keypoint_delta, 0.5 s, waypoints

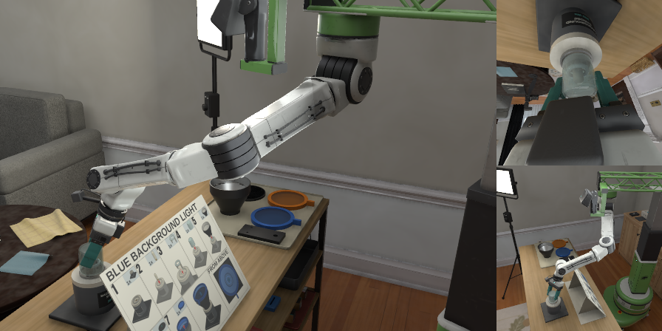R -392 647 1035, -47 88 -8, 16 -1 -99, 58. Base. Camera 1608, 0 36 93, 100 -1 0

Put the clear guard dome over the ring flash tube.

R502503501501501491498501509 B500500500
